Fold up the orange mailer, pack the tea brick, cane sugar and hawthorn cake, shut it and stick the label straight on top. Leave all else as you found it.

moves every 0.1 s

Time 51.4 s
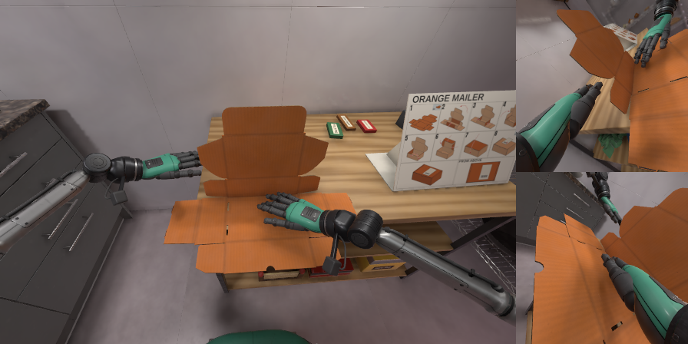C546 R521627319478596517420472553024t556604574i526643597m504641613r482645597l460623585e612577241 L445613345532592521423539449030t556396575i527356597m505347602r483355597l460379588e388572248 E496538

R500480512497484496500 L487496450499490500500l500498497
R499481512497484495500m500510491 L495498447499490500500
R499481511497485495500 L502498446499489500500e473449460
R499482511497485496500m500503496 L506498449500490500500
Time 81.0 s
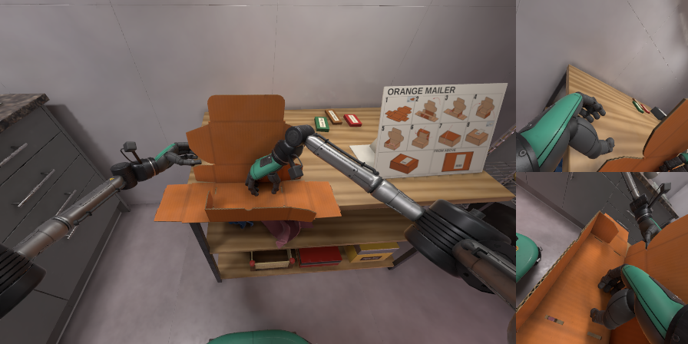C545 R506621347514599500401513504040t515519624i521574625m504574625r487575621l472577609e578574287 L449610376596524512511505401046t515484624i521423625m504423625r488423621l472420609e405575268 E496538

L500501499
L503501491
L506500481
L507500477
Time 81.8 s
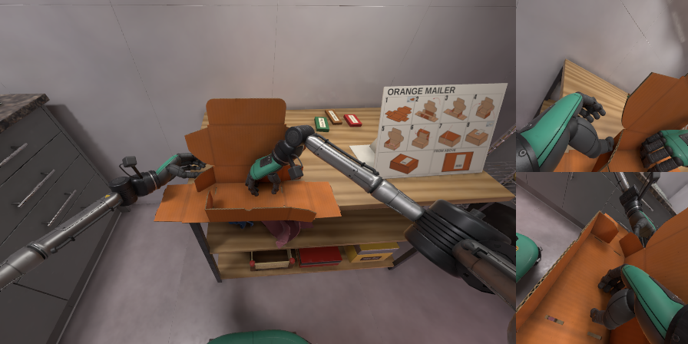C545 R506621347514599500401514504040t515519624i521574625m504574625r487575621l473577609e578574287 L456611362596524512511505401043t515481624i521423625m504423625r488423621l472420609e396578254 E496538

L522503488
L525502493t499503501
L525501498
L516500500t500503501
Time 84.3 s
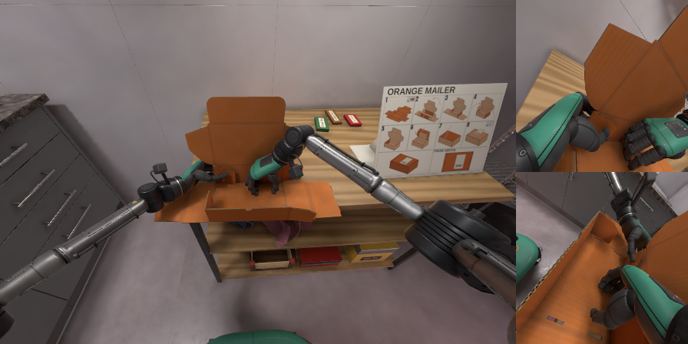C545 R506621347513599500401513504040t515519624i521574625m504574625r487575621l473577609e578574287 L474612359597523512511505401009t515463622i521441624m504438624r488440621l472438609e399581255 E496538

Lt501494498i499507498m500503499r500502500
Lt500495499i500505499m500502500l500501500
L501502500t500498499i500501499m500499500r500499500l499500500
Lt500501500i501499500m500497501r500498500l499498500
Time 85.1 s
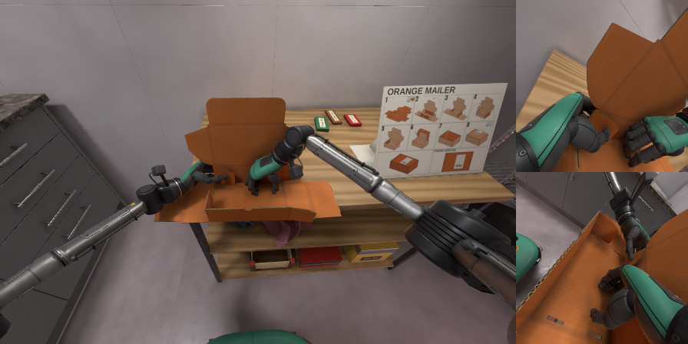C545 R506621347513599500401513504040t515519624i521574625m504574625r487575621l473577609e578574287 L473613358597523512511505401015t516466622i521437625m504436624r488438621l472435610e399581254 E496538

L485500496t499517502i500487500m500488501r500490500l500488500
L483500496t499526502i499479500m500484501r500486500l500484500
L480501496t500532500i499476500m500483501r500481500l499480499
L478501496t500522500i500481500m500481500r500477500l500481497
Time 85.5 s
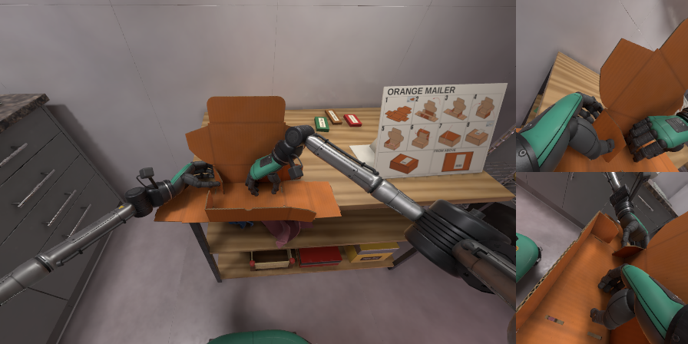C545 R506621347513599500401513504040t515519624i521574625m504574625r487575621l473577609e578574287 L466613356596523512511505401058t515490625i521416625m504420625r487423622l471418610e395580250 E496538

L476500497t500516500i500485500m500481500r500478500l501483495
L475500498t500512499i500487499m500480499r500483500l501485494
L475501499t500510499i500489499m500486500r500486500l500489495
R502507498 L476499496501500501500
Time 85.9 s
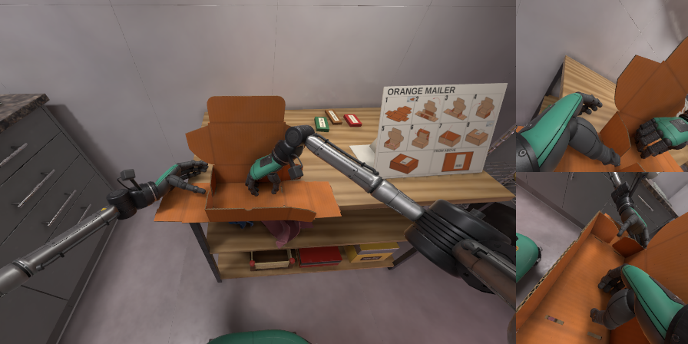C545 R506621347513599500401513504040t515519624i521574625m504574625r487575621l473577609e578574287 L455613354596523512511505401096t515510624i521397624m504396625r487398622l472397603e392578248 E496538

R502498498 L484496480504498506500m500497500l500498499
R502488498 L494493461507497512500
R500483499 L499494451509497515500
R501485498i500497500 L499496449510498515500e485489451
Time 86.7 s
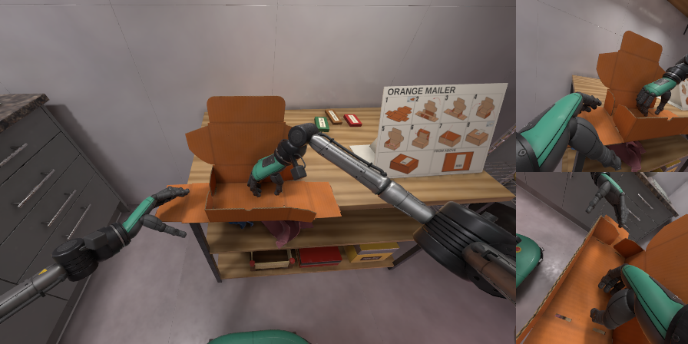C545 R508619344515599499401515506040t515519624i521575625m504574625r487575621l472577609e582574285 L449614320579553529512533406096t515512623i521394624m504394625r487393622l472396602e382570211 E496538

R500513500 L498521455510497514500
R500512500 L498527459510497515500
R501511500 L501535468510497515500
L504541478510497515500e553529463
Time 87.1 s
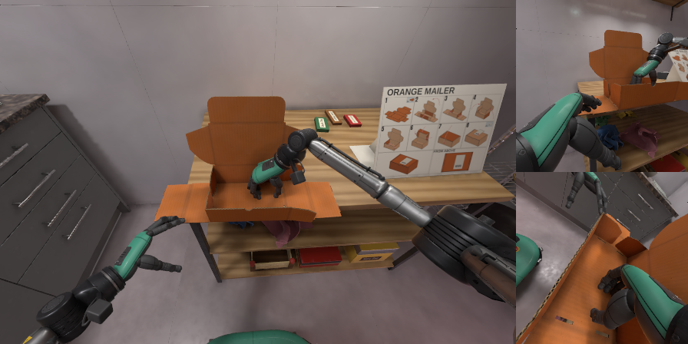C545 R507622344514599500401514506038t515519624i521572625m504573625r487575621l472577609e581575286 L447626303563565542508548413096t515512623i521394624m504394625r487393622l472396602e396577189 E496538

Ri500503501m500502500 L508544494510497515500e556535480
Ri500504501m500503501 L511542507509497514500e552534496
Ri500505501m500504501 L508526509505498509500
Ri500506501
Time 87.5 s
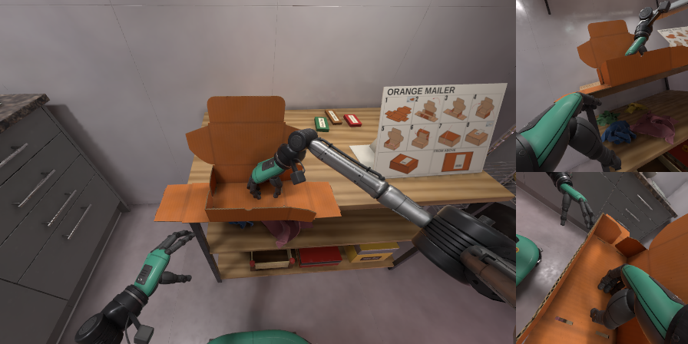C545 R507622344513599500401513506038t515519624i521571624m504573625r487575621l472577609e581575285 L450642303548570552501559419096t515512623i521394624m504394625r487393622l472396602e416589184 E496538

Ri500506502 L500501501
Ri500507502m500504501
L500500501
Ri500508502
hold
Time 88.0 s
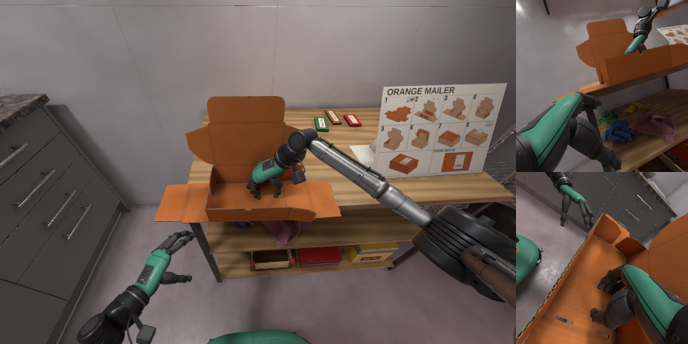C545 R507622344513599500401513506039t515519624i521572625m504575625r487575621l472577609e581575285 L450642303548571552501559419096t515512623i521394624m504394625r487393622l472396602e416589185 E496538

Ri500509501
Rm499503501
Ri500510501
Ri500510501m499502501
Ri500511502 L500501505
R502510500m500502502 L499501513
Ri501512502 L499501518
Ri501512501m500501501 L499501519
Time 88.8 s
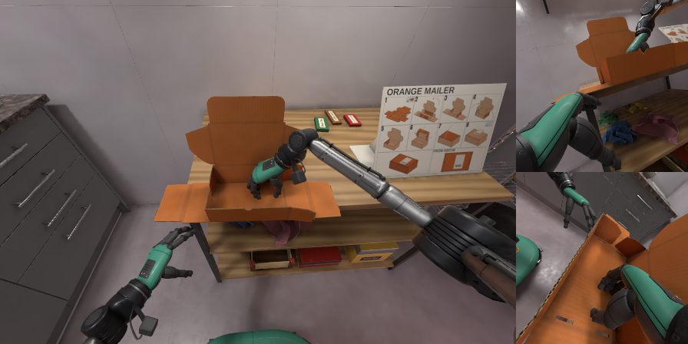C545 R507621344513599500401513506040t515519624i521572626m504576626r487575621l472577609e581575285 L450642307548570552501559419096t515512623i521394624m504394625r487393622l472396602e415591188 E496538

L498494515
Ri500513501 L498481508
Rm499500501 L497474503501502500500
Ri500514501 L494474504502507500500
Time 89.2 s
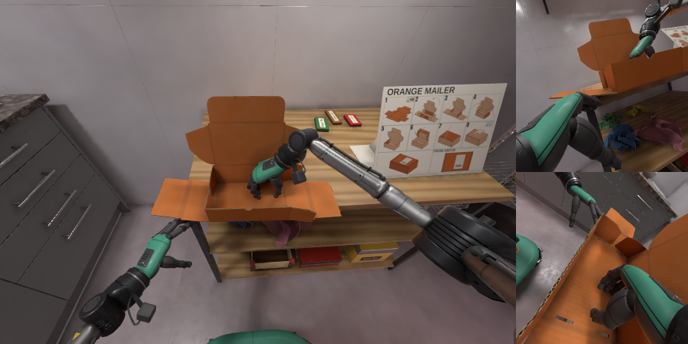C545 R507621344513599500401513506040t515519624i521572625m504575625r487575621l472577609e581575285 L449637311549570552501559419096t515512623i521394624m504394626r487393622l472396602e408588191 E496538

L491478509502512501500
L491483512500515503500
Ri501514500m500499501 L491487514498516505500m500497499
L491489514497516506500
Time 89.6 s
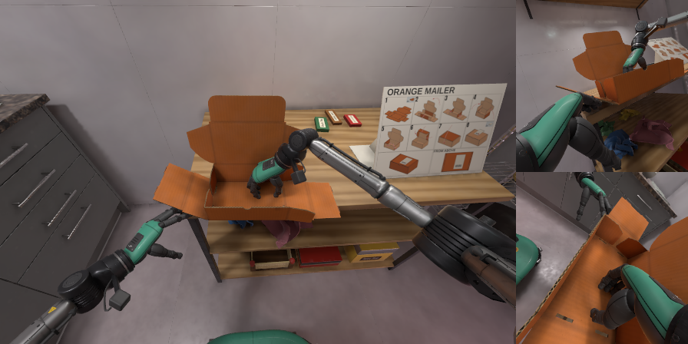C545 R507621344513599500401513506041t515519624i520573625m503576625r487575621l472577609e581575285 L446628314556572542482560422096t515512623i521396625m504394625r488394622l472396602e392580202 E496538

Ri502514500 L491488514497516507500i500498499e472477534
Ri501512501m500498501 L491488513498516507500e479480532
L493488512498515507500i501497499m500501500
Ri501510501m501498501 L494487512499515508500
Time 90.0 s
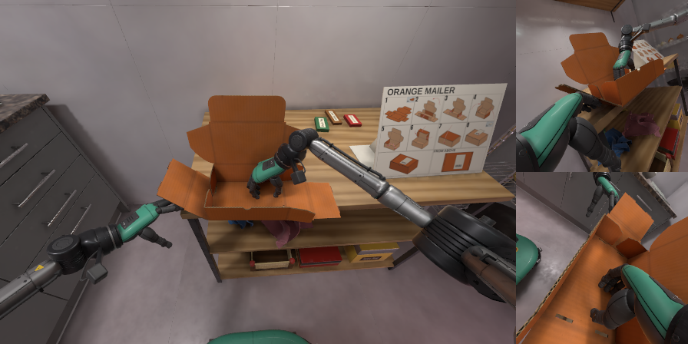C545 R507621344513599500401513506042t515519624i521576625m504576626r487575621l472577609e581575285 L443623319557578526458555427096t515512623i520396624m504393625r487393622l472396602e382571216 E496538

L496486512500514509500i501497499
Ri501509501 L497485511501514510500
Rm500498500 L498485510501514510500i501496498
L499485511501514510500
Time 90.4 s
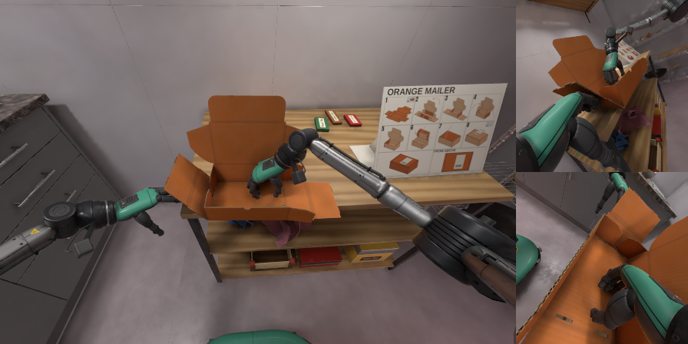C545 R507621344513599500401513506041t515519624i522576625m504575626r487575621l472577609e581575285 L442617323549586515436547440096t515512623i521396624m504393625r487393622l472396602e379566226 E496538

Ri500508501m500498500 L500484511502513510500
L501481512503513510500i501498499
Ri500507501 L503479512503513510500i501500500
Rm500501499 L504477512503513510500i500502501
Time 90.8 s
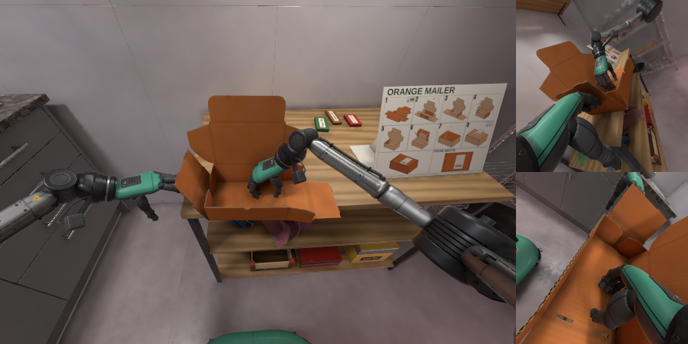C545 R507621344513599500401513506041t515519624i521576625m504573626r487575621l472577609e581575285 L442609327538592510419538456096t515512623i521396624m504393625r487393622l472396602e380564236 E496538

L505476513503512510500i500503501
Ri501506502m500501500 L507476513503512509500i500504501
L510476513501513507500i500500501m500499500
Ri501505501 L513476513500513504500i500497500
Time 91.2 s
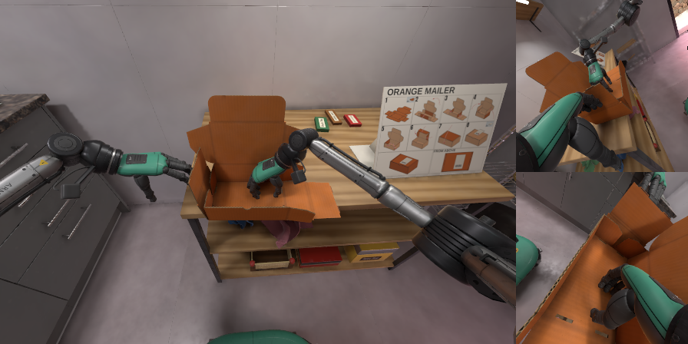C545 R507621344513599500401513506041t515519624i521576626m504574625r487575621l472577609e581575285 L445599332527596507408528474096t515512623i522399625m504395625r487393622l472396602e383564247 E496538

L512481511500510502500i500496499
hold
Ri500505501 Li499497499
Li500496499
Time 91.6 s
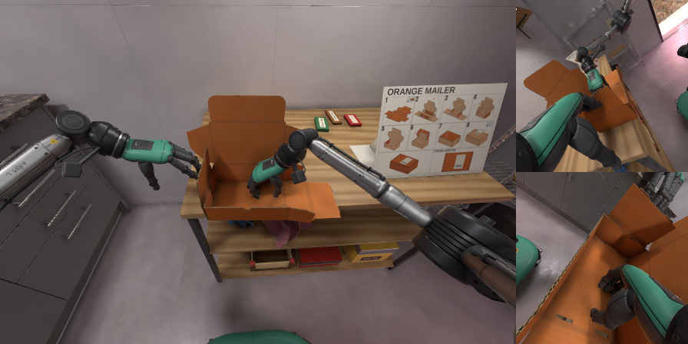C545 R507621344513599500401512506041t515519624i521576626m504574626r487575621l472577609e581575285 L448594334526596505405526482096t515512623i521398625m504394625r487393622l472396602e386564253 E496538

Ri500504501
L501500501
hold
Ri501504501 Li500498499
hold
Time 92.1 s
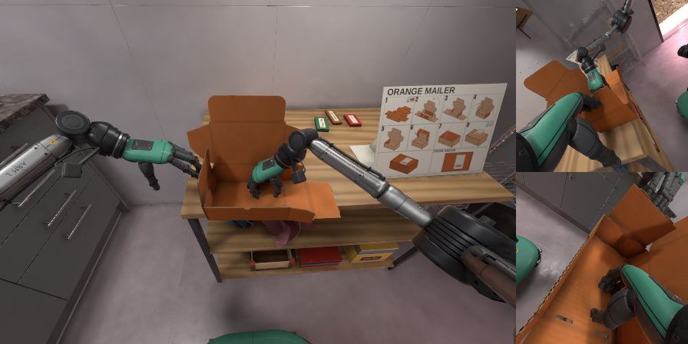C545 R507621344512599500401512506041t515519624i521576626m504574626r487575621l472577609e581575285 L448594334526596505405527482096t515512623i521395625m504394625r487393622l472396602e386564253 E496538

Ri501503501 Li500497499
hold
L503498504499501501500t500490501i500509501m500506500r500505500l500504502
L508495508499504503500t500484501i500516501m500511500r500511500l500508504
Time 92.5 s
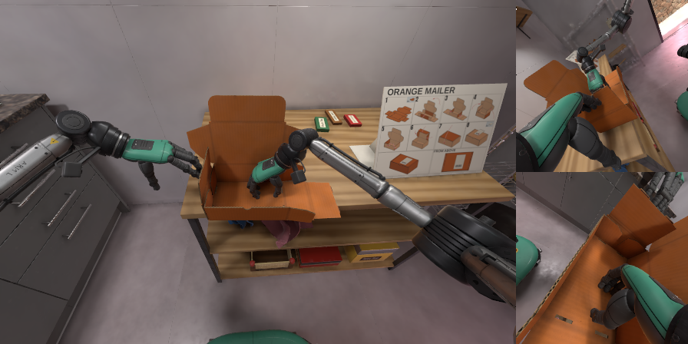C545 R507621344513599500401513506040t515519624i521575626m504574626r487575621l472577609e581575285 L448594335526597504405526483096t515511623i521396625m504395625r488394622l472396603e386564254 E496538

Ri500503500 L514494509499505504500t500484501i500513501m500512500r500511500l500508504
L517496508499505505500t500487500i500511500m500512500r500511500
L520499506499505505500t500488500i500512500m500512500r500511500l501506503
Ri501502501 L521502506500505506500t500493500m500512500r500511500l501509503
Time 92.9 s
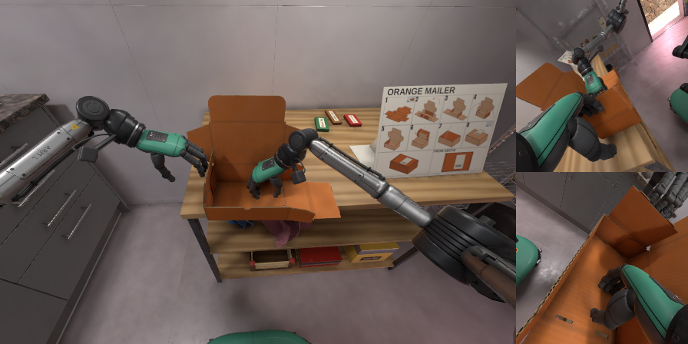C545 R507621344513599500401513506041t515519624i521575625m504574625r487575621l472577609e581575285 L455592337520598501402520490064t515492624i521414625m504411625r488409622l472405607e391564262 E496538

L522505505500504507500t500494500i500505500m500505500r500511500l501511502
L522507504500503507500i500502500m500504500r500504500l500508501
Rm500501500 L521510504500501507500t500495500i500502500m500499500r500504500l500505500
Ri500502501 L519512503499500507500t501489499i500506500m500501500
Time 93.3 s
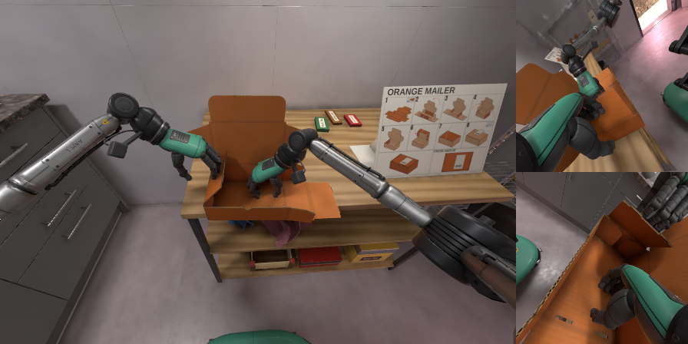C545 R507621344513599500401513506040t515519624i521575625m504574625r487575621l472577609e581575285 L463594339511599500401511495052t515487624i521419625m504420625r488418622l473416609e397564269 E496538

L516515503499500507500t501484498i500508499m500503500
Ri500501501 L513517503500500507500t500503500i500497500m500500501
L510518503500500505500
Ri501501501 L507519503500500503500i500493501
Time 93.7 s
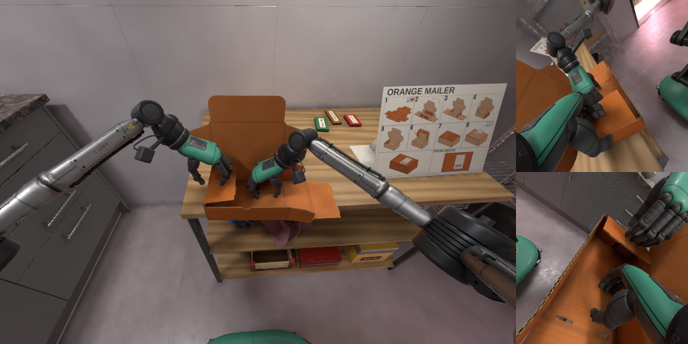C545 R507621344513599500401513506041t515519624i521575625m504575625r487575621l472577609e581575285 L469601340501600500400501495044t515481624i521423625m504422625r488420622l473417609e401565272 E496538

L504519503i500495501
Ri501501501 L501519502i500499500m499496500
L500515501i500501500m499496501
L500508501
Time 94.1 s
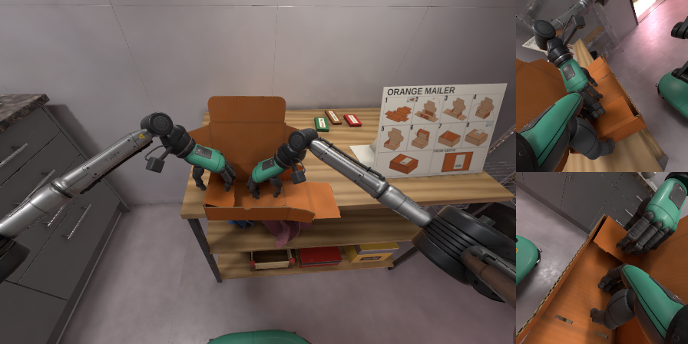C545 R507621344513599500401512506041t515519624i521575626m504575625r487575621l472577609e581575285 L470607340500600500400500495051t515486624i521419626m504420625r488420622l473417609e402567272 E496538

hold
Ri501500501
hold
L498506502t500495500i500505500m501505500r500505500l500505500
L496514503
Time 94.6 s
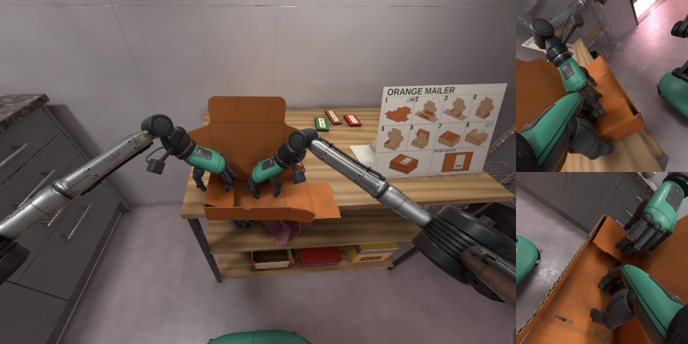C545 R507621344512599500401512507041t515519624i521575626m504575625r487575621l472577609e581575285 L470609340500600500400500495051t515485624i521421626m504419626r488421622l473418609e402567272 E496538

L495518503i500505500m500501500r500505500l500505500
Ri501500500 L494515502500501500500t500496501i500500499m500498500r500506500l500505500
L494511501t500497501i500499500r500506500l500505500
L495509501500501500500t500496500r500500499l500505500
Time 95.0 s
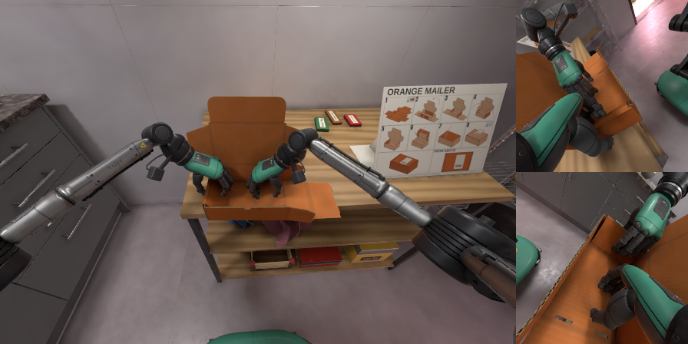C545 R507621344512599500401512507041t515519624i521575626m504575625r487575621l472577609e581575285 L468615341500600500400500496043t515480625i521424625m504420626r488427622l473425609e402569271 E496538

L495507501t500495499l500505500
Ri500499500 L495506501499501501500t500494500r500498500l500505500
L496505501499501501500t500496500l500505500
L497504501500501500500t500497500r500500501l499500500
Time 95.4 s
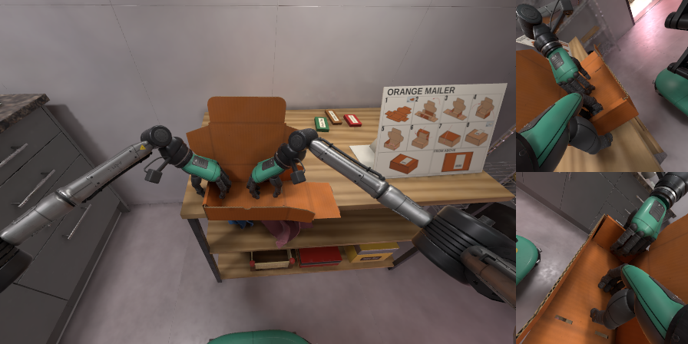C545 R507621344512599500401512507041t515519624i521575625m504575625r487575621l472577609e581575285 L466617341500600500400500497038t515474625i521423626m504419626r488425622l473430609e402569270 E496538

L497503501500501500500t500495500l500499500
hold
hold
Ri500499501m500499500 Lt500496500r500500499
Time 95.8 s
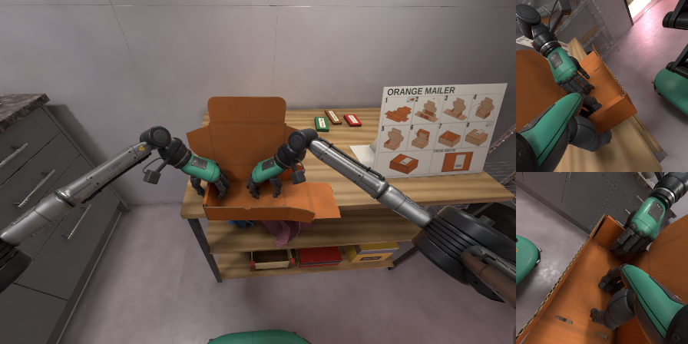C545 R507621344513599500401513507041t515519624i521575625m504575625r487575621l472577609e581575285 L465617341500600500400500498034t515470625i521423626m504419626r488424622l473429609e402569270 E496538

hold
Lt500496500
Lt499496500
Rm500501500 Lt499496500
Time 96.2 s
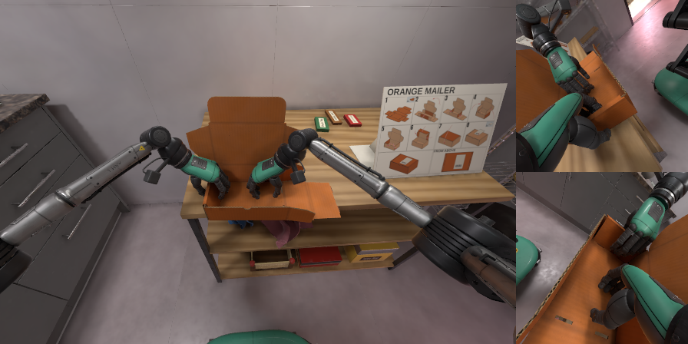C545 R507621344512599500401512506040t515519624i521575625m504574625r487575621l472577609e581575285 L465617341500600500400500498030t515466625i521423626m504419626r487424621l473429609e402569270 E496538

L500503501t500496500
L500508501t500496500
Ri501499501 L500509501t500496500
Lt500496500
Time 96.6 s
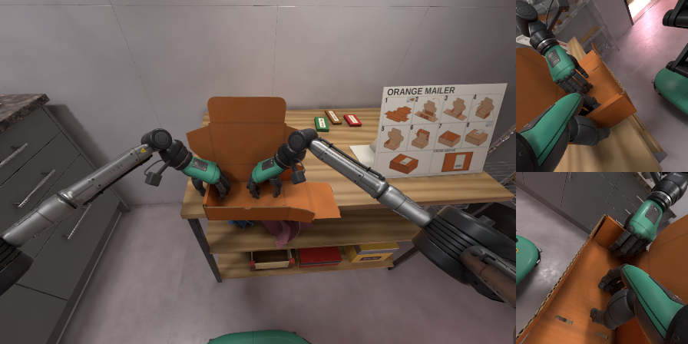C545 R507621344512599500401512506040t515519624i521575625m504575625r487575621l472577609e581575285 L465619341500600500400500498026t515462625i521423626m504419626r487424621l473428609e403570270 E496538

Lt501493497i500505499m500503499l500497500
Lt502480491i500513498m500507499r500502500
Lt504469483i499519496m500510498r500504500
L500504501t504468482i499521495m500509498r500505499l500501500
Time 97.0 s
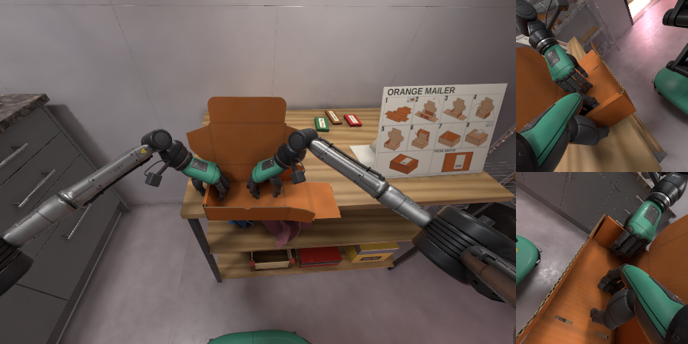C545 R507621344512599500401512507040t515519624i521574626m504575625r487575621l472577609e581575285 L465620341500600500400500498021t515459624i521424625m504422625r487424621l473426609e403570270 E496538

L501507501r500506499
L502507501r500506499
Lt504473486i500514497l500501500
Lt504479489i500513497m500502500l500502500
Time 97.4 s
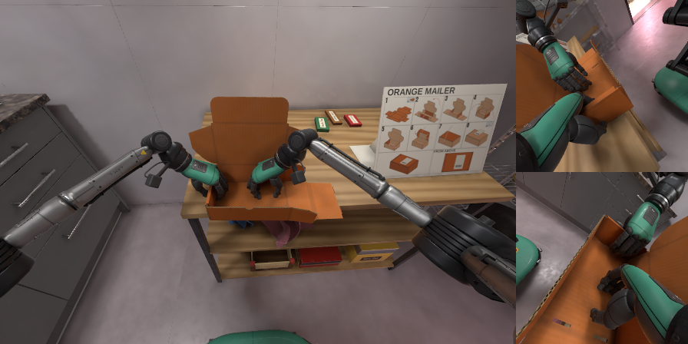C545 R507622344513599500401513507038t515519624i521570625m504574625r487575621l472577609e581575285 L465621341500600500400500498004t515450620i521432624m504429623r487430620l473427609e403570270 E496538

Ri500505500
L504504500i499514496m500503499r500503500l500501500
R504503499t500495500i500512500m500506500r500505500l500505500 Lt503479488l500499500
R504491499t500489500i500520501m500513501r500511500l500511500
R502484500t500484500i501527499m500518501r500516500l501512500 Lr501504499
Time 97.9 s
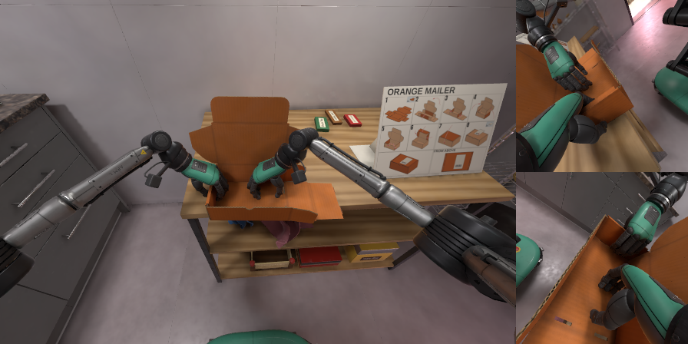C545 R508620343514599499401514506050t515515624i521581625m504580625r487580621l472582609e582574285 L465621341500600500400500498004t515450620i521432624m504430623r487430621l473428609e403570270 E496538

R500483501t500482500i500521499m500519500r500516500l500513498 Lt503479489i500515496m500504499l500502500
R496486497500504500500t500481500i500514500m500517500r500518500l500512496 Ll500502500
R491486493500512502500t500483498i500509499m500514499r500515500l499513494
R488485490500517504500i500504500m500509500
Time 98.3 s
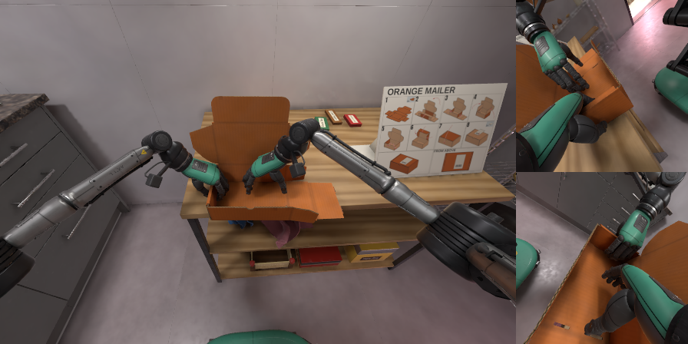C545 R507614343514599499402514511091t515495625i521603625m504600626r487599622l473596607e583573285 L465621341500600500400500498004t516450621i521431624m504430623r488430621l473429609e403570270 E496538

R488485489500518504500r500505500l499507496
R489485488501518504500
R489485487501518504500 Lt503480490r500504499
R489486486500518504500
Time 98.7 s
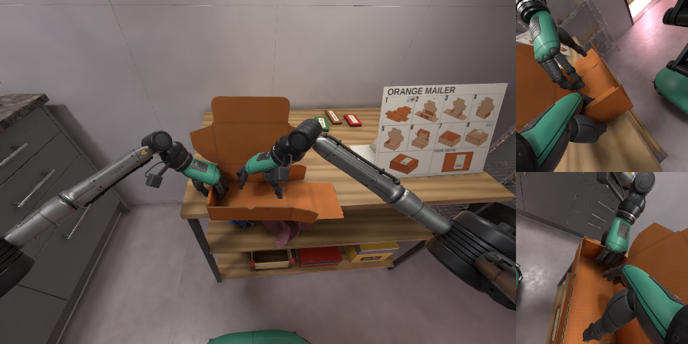C545 R501607337506600497409507540096t515488623i521606624m504607625r487606622l472602604e586575282 L465621341500600500400500498004t516450621i521431624m504430623r488430621l473429609e403570270 E496538

R490487486500518504500e505502496
R491488484500518504500
R491489483500518503500
R490492482500518503500
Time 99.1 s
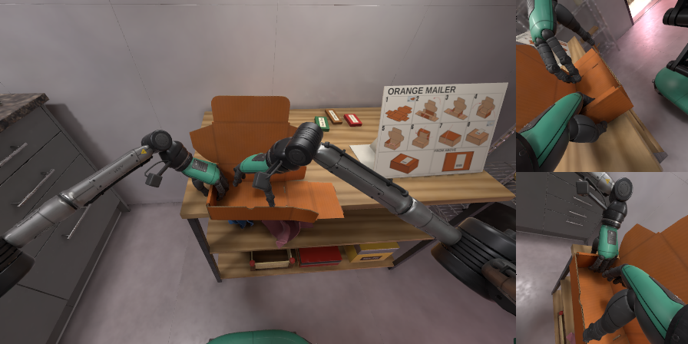C545 R496601330500600497423502564096t515488623i521605624m504607625r487606622l472602604e588577280 L465620341500600500400500498004t516450621i521431624m504430623r488430621l473429609e403570270 E496538

R488495482500518504500 Lt502481490m500505498
R486496482500518504500
R485498483500518504500
R484500484501518504500
